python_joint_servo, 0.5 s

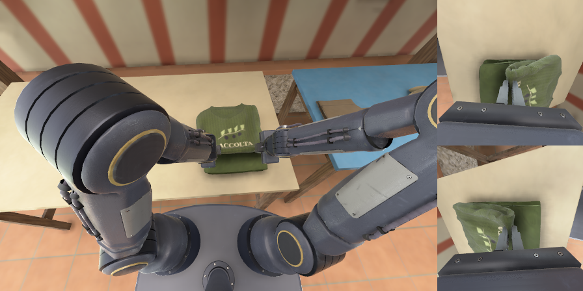R joints -14 19 -7 137 -92 15 -3, 390 -163 129, 43 8 -90, -90 -8 -44, 7. L joints -69 39 -37 131 -50 11 -1, 374 38 129, 44 -1 -90, 90 8 44, 8. Torso joints 534. Base. Camera 40 0 733, 52 0 -86, 1 -100 0
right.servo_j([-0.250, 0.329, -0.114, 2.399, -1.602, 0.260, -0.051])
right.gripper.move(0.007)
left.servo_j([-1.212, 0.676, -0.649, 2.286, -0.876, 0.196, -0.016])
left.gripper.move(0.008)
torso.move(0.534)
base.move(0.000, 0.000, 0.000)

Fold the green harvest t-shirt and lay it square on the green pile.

right.servo_j([-0.175, 0.287, 0.000, 2.280, -1.116, 0.343, -0.545])
right.gripper.move(0.005)
left.servo_j([-1.052, 0.562, -0.514, 2.187, -0.820, 0.359, -0.187])
left.gripper.move(0.005)
